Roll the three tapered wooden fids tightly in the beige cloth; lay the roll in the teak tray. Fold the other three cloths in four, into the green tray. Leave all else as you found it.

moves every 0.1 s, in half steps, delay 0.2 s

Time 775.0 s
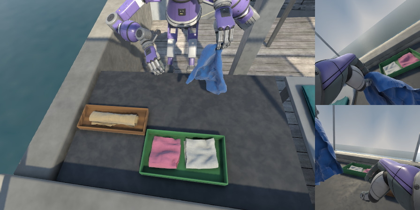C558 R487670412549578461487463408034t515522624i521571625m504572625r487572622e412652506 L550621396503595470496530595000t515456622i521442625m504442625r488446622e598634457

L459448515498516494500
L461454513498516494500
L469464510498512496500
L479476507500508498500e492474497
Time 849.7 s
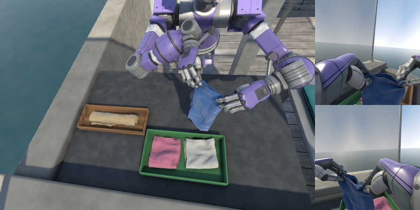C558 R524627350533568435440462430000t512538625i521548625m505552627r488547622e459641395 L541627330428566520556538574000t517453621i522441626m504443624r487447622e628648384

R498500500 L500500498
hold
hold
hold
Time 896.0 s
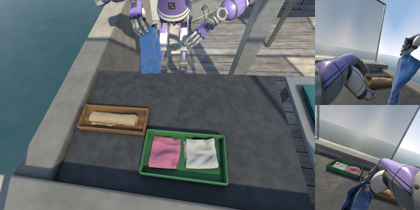C558 R469624434523592470476475406000t513541625i526548625m502551627r487547622e404611510 L521648439418555483511544589052t515487625i521420625m504419625r487419622e620633516

R498500500507514521500 L488504501
R498500500507512517500 L490502501
R500500500505506510500 L494502502
R498500500502502506500
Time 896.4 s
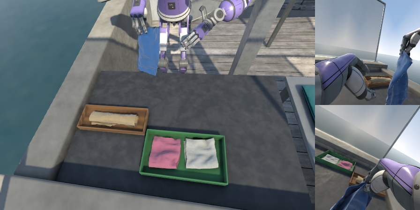C558 R468624435503596473470475408000t513541625i526548625m502551627r487547622e410605506 L517649440418555483511544589052t515487625i521420625m504419625r487419622e619635514

hold
R500500500
L500500500
hold
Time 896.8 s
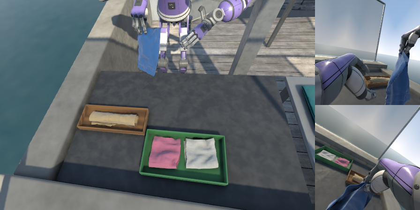C558 R467624435497597475468476408000t513541625i526548625m502551627r487547622e412604504 L517649440418555483511544589052t515487625i521420625m504419625r487419622e619636514

hold
hold
hold
hold
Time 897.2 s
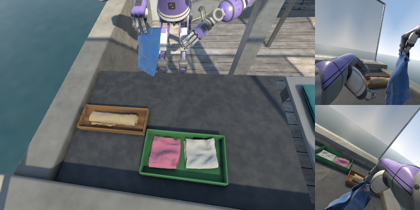C558 R467624435497597475468476408000t513541625i526548625m502551627r487547622e413604504 L517649440418555483511544589052t515487625i521420625m504419625r487419622e619636514

hold
hold
hold
hold
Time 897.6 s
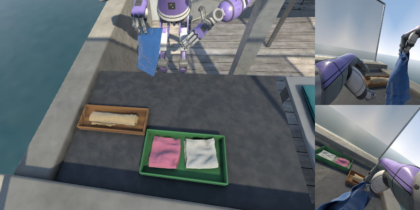C558 R468624435497597475468476408000t513541625i526548625m502551627r487547622e413604504 L517649440418555483511544589052t515487625i521420625m504419625r487419622e619636514

hold
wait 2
L495486508502494500500
L491472517506488500500i500499500
L486460527508482499500
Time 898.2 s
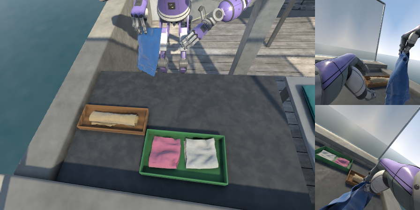C558 R467624435497597475468476408000t513541625i526548625m502551627r487547622e413604504 L517649440418555483511544589052t515487625i521420625m504419625r487419622e619636514

L482456529510478499500t500501500m500499500r500499500e495488486
L476454528512478499500e484488471
L472454526512478499500e477492460
L470458524512476497500
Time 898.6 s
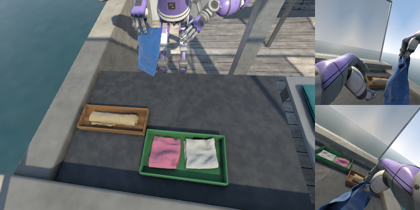C558 R467624435497597475468476408000t513541625i526548625m502551627r487547622e413604504 L514642445421557476500539592053t515487625i521419625m504419625r487419622e618635513

L464460522510476497500t500501500
L455464519510478499500
L447472516510480499500
L439484508506486498500e415486430
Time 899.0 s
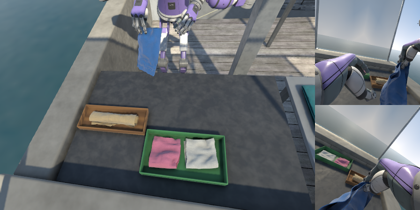C558 R468624435497597475468476408000t513541625i526548625m502551627r487547622e413604504 L508632450427560468484531594054t515488625i521419625m504418625r487418622e610633502

L436498499504492498500t500499500r500502500e422492442
L439514488t501494500i500503500m500502500e433506459
L445524478t500498500i500502500e444516472
L460526477t501493500i500504500m500502500e463516483
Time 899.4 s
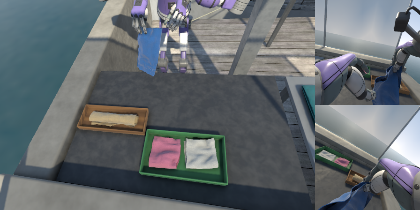C558 R467624435497597475468476408000t513541625i526548625m502551627r487547622e413604504 L496629452431563464475526593055t515488625i521419625m504418625r487418622e593631487

L475520484t500501500i500500499
L488510493i500499500
Li500499500
hold
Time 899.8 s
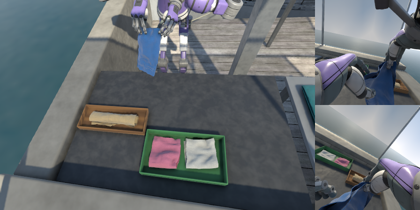C558 R467624435497597475468476408000t513541625i526548625m502551627r487547622e413604504 L487633448431563464475525593047t515483625i521422625m504420625r487420622e584634483

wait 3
Lt500499500r500502500
Lt500495500i500503500m500502500
Lt500498500i500502500r500502500
Lt500496500i500502500r500504500
Lt501486498i500508499m500505499r500503500
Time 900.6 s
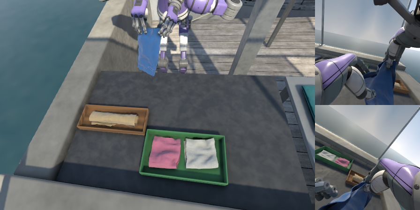C558 R467624435497597475468476408000t513541625i526548625m502551627r487547622e413604504 L486634447431563464474526593048t515484625i521421625m504421625r487421622e584635483

Lt500498500i500501500m500501500
Lt500491498i500506499m500504499r500503500
Lt499504501i500500501m500501501
Lt500498500i500501500m500501500r500505500
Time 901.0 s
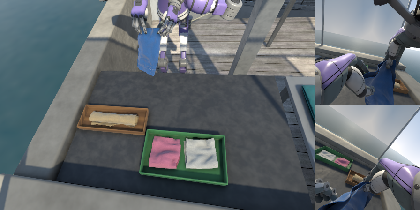C558 R467624435497597475468476408000t513541625i526548625m502551627r487547622e413604504 L486634447431563464474526593036t516476624i521427625m504424625r487424622e584635483

Lt501491498i500505499m500502499
Lt500499500i500503500m500504500
Lt500495499i500504500m500502500
Lt501488497i500508499m500504500r500504500
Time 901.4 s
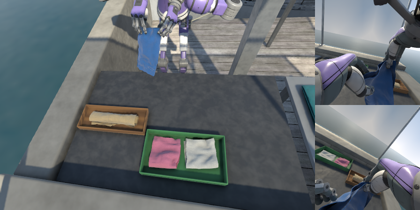C558 R467624435497597475468476408000t513541625i526548625m502551627r487547622e413604504 L486634447431563464474526593031t515474624i521429625m504426625r487429622e584635483

Lt499504501i500499500m500502500r500501500
Lt499504502i500500501r500503500
Lt499505502i500499501r500503500
Lt501489497i500507498m500502499r500505500
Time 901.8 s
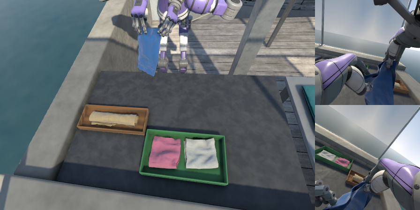C558 R467624435497597475468476408000t513541625i526548625m502551627r487547622e413604504 L486634447431563464474526593017t516465622i521436624m504430625r488432622e584635483

Lt500501500i500501500m500503500r500500499
Lt500501501i500501501m500502501r500501500
Li500499501m500503501
Lt500498500i500502500m500501500r500504500
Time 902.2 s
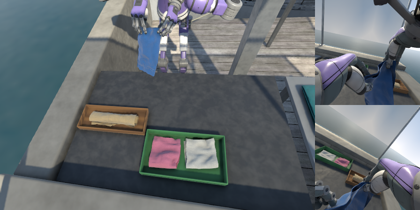C558 R467624435497597475468476408000t513541625i526548625m502551627r487547622e413604504 L486634447431563464474526593016t516465623i521437624m504432624r488435622e584635483

Lt500500499i500501500m500503500r500501500
Lt500498500i500503500m500503500r500503500
Lt500496499i500502499m500501499r500504500
Lt501485496i500508497m500503498
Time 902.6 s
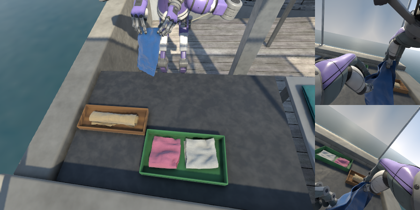C558 R467624435497597475468476408000t513541625i526548625m502551627r487547622e413604504 L486634447431563464474526593018t515469624i521437625m504434625r487437622e584635483

Lt503475490i499513495m500506497r500503500
Lt503477490i499513495
Lm500505499
Lr500501500
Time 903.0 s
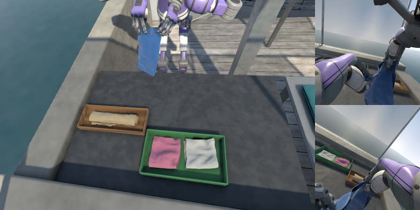C558 R467624435497597475468476408000t513541625i526548625m502551627r487547622e413604504 L486634447431563464474526593003t516458621i521443623m504438624r488441622e584635483

Lt503483492i500512496m500504499
Lt503482492r500502500
Li500513496m500504499
Lm500505499r500502500
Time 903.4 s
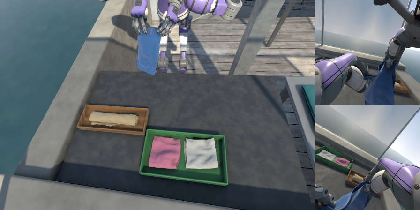C558 R467624435497597475468476408000t513541625i526548625m502551627r487547622e413604504 L486634447431563464474526593001t515457621i520442624m504440624r488442622e584635483

Lt502481491i500514495
hold
Lt502480491m500505498r500501500
hold
